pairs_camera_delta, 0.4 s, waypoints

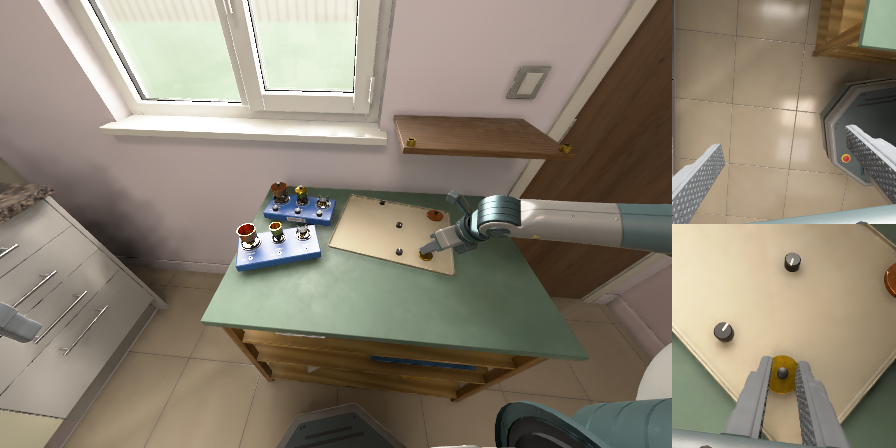R 287 76 691, -16 35 92, 94 -24 25, 25. L -505 158 307, 0 73 69, 99 -11 12, 128. Base. Head -10 43. Camera 1352, 0 -73 -69

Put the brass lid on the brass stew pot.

R: position x=+0 y=+8 z=+8 | L: position x=+0 y=+0 z=+0 | base forward=+0 left=+0 turn_left=+0.0
